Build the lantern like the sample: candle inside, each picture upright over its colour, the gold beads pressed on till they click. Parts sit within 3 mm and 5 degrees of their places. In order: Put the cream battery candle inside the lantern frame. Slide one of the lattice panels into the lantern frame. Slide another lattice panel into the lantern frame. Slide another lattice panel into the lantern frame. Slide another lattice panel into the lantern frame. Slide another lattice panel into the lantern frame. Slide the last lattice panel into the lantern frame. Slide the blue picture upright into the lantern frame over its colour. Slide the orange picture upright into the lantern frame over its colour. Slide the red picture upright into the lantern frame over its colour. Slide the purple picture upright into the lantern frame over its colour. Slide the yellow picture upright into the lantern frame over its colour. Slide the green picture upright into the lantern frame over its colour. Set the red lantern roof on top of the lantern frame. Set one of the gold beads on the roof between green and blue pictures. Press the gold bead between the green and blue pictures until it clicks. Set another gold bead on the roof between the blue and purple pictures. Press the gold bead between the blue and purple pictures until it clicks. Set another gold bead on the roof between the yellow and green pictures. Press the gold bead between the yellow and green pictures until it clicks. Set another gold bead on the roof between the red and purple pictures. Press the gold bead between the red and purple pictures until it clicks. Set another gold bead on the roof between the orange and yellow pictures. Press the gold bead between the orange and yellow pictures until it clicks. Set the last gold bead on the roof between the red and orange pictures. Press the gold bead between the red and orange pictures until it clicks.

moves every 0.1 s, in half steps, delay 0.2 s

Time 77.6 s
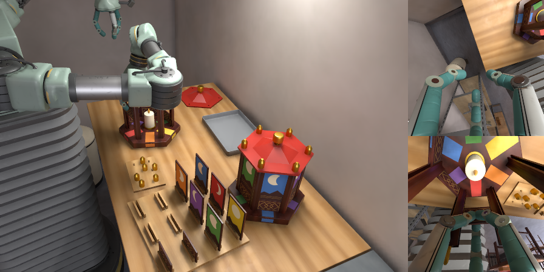C536 R440648483471593477512479403002t500492646i507501646m490506647e474597428 L410608560500600500555500417043t500530647i525485647m475485647e346560586

R497570497t500507497i491498495m512492493e492550505
R497568497499500502500t500508496i490497495m513492492e491552501
R497554497i489497494m514492492
R497538497
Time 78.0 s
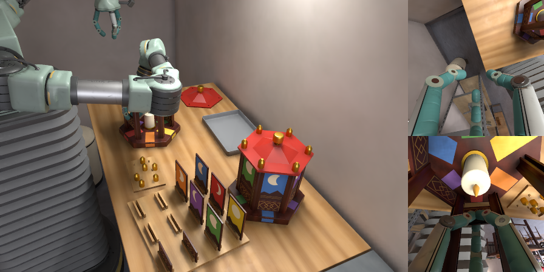C536 R440659483467591474513477404003t500492646i507501646m489506648e473605429 L410608560500600500555500417043t500530647i525485647m475485647e346560586

R497522497t500504497i493499496m510494494
Rt500497499i501503499m502498497
Rt500492501i506507501m497502499
Rt500492501i507507501m496502499
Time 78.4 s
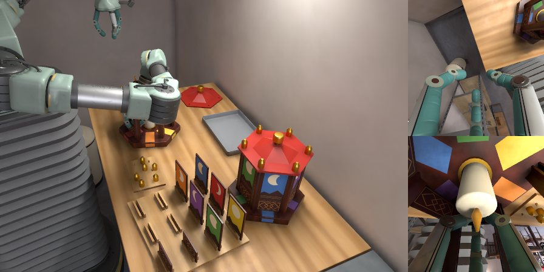C536 R440664483466591474513477404004t500491646i508502645m489506647e473608429 L410608560500600500555500417043t500530647i525485647m475485647e346560586

Rt500493501i507508502
Rt500497500
R498496499i501501501
hold
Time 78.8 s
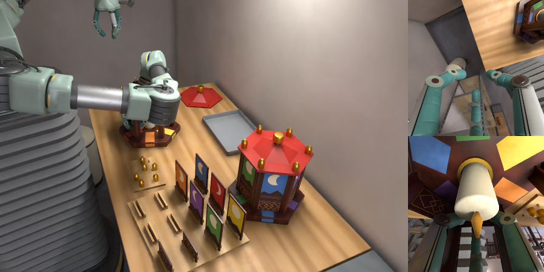C536 R440664483466590474513477404017t500483647i514508646m486508646e473609429 L410608560500600500555500417043t500530647i525485647m475485647e346560586

Ri499499500
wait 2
R499486497
R499470497
R499440497
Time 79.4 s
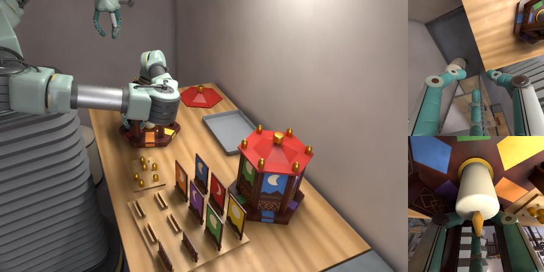C536 R440664483466590474513477404018t500483646i515509647m485509646e473608429 L410608560500600500555500417043t500530647i525485647m475485647e346560586

R499416497
R499408497504500495500
R497410497508500490500
R497414497516500480500
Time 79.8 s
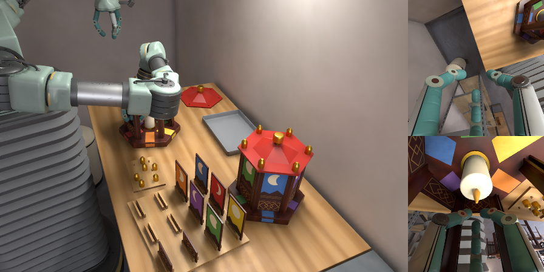C536 R440653483467591474513477403018t500483646i515509647m485509646e474601429 L410608560500600500555500417043t500530647i525485647m475485647e346560586

R495414496524500470500
R496412494531500460500
R494410494533500457500
R494414494529500462500
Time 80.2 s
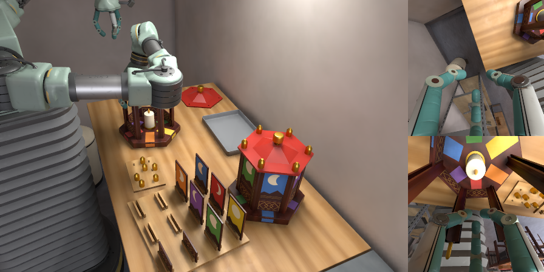C536 R440639483481597485510487401018t500483646i515509647m485509646e475592426 L410608560500600500555500417043t500530647i525485647m475485647e346560586

R496422492521500471500e499446491
R508430479512502483500e500456477
R523440459507502492500
R546456425
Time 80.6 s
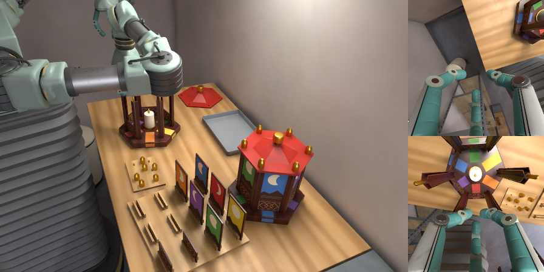C536 R440625481500600499508499400018t500483646i515509647m485509646e475582424 L410608560500600500555500417043t500530647i525485647m475485647e346561586

R566476394
R579498369500502500500
R584512358500504500500
R583522354
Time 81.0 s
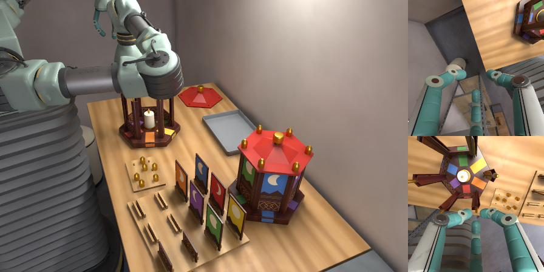C536 R451622465500600501507500400018t500483646i515509647m485508646e475579405 L410608560500600500555500417043t500530647i525485647m475485647e346561586

R579530352
R577534351498504499500
R575536353
R573536352498504499500
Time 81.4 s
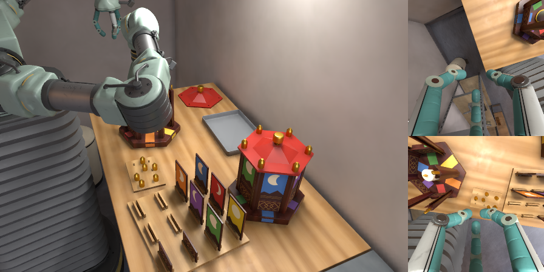C536 R465627441500600501505501400018t500483646i515509647m485508646e469581375 L410607559500600500555500417043t500530647i525485647m475485647e346561586

R571536351500504500500
R568536348
R566536347498504499500
R562536346
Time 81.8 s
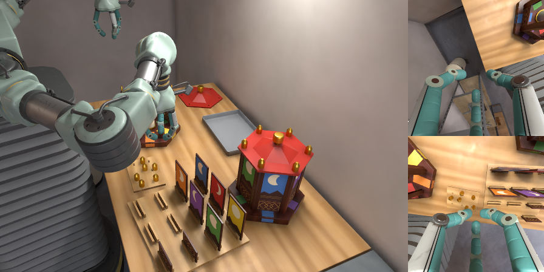C536 R477633417500600501503501400018t500483646i515509647m485508646e455585353 L410607559500600500555500417043t500530647i525485647m475485647e346561586

R560536345498504499500
R559536345
R556536346
R551536348499502497500
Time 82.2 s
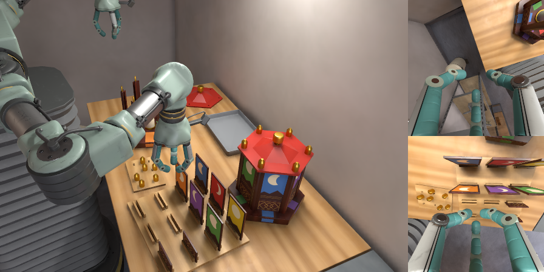C536 R487639392499600500501500400018t500483646i515509647m485508646e442588340 L410607559500600500555500417043t500530647i525485647m475485647e346561586

R546538355499504497500
R537542381
R526546411
R514544450
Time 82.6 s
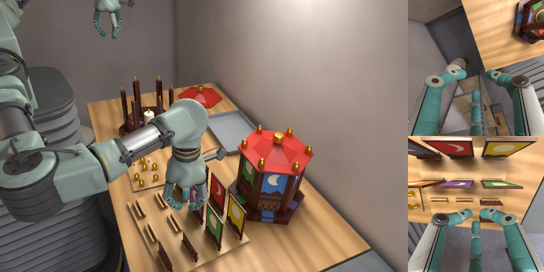C536 R495646369500600500500500400018t500483646i515509647m485508646e434589334 L410607559500600500555500417043t500530647i525485647m475485647e346561586

R506538477
R500526494
R498514499
R497506501
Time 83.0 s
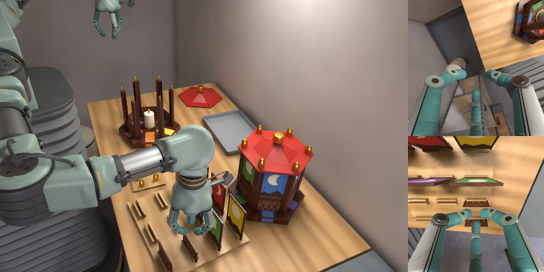C536 R497653365500600500500500400018t500483646i515509647m485508646e433589334 L410607559500600500555500417043t500530647i525485647m475485647e346561586

hold
hold
hold
hold
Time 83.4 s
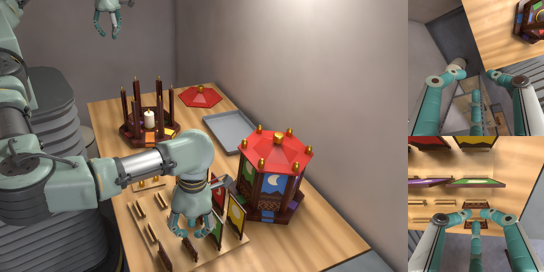C536 R497654365500600500500500400018t500483646i515509647m485508646e433589334 L410607559500600500555500417043t500530647i525485647m475485647e346561586

hold
R497494503
hold
R497494503
R495496502
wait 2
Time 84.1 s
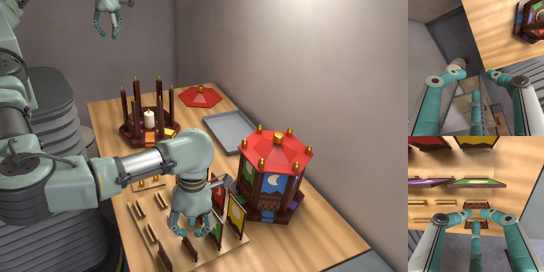C536 R497653365500600500500500400018t500483646i515509647m485508646e433589334 L410607559500600500555500417043t500530647i525485647m475485647e346561586

hold
R498504499
R498514499
R496532499
R496544499
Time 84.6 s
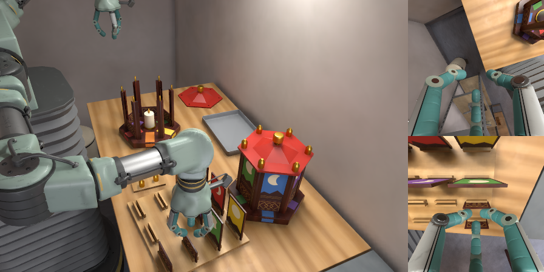C536 R496654365500600500500500400018t500483646i515509647m485508646e433589334 L410607559500600500555500417043t500530647i525485647m475485647e346561586

R496550499
R498548499t500504500i496497500m503498500
R497540501500500500500t500505500i495497500m504498500
R496528501m504498500
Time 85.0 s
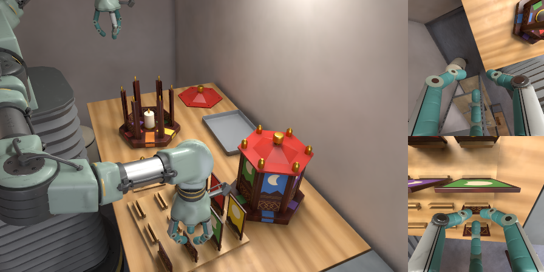C536 R496663365500600500500500400015t500485646i513508647m486508647e434590334 L410607559500600500555500417043t500530647i525485647m475485647e346561586

R496516501t500505500i495497499m504498500
Rt500505500i495497499m504497500
Rt500505500i495497500m504497500
Rt500505500i495498500m500500499
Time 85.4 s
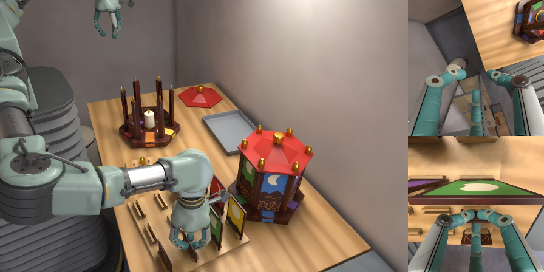C536 R496666365500600500500500400007t500489647i509505647m489506647e434590335 L410607559500600500555500417043t500530647i525485647m475485647e346561586

Ri496499499m502499499
Rt500509495i489495493m512493493
R496492499t500516490i480490485m522487486
R496478499t500521485i474486478m528484479
R496452505
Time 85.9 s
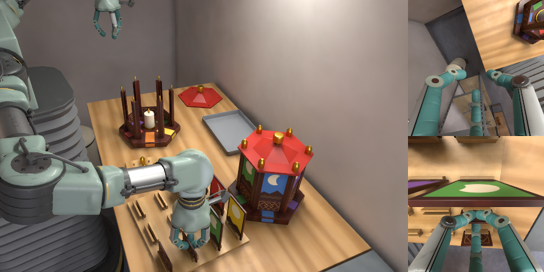C536 R496667365500600500500500400001t500492647i506502646m491506647e434590335 L410608559500600500555500417043t500530647i525485647m475485647e346561586

R495422515500502500500t500520487m527484479
R490398539500508500500t500514492i482491487m521487486
R482384572499516502500i482491488m520487487
R478382603499524502500t500515491i481490486m521487485
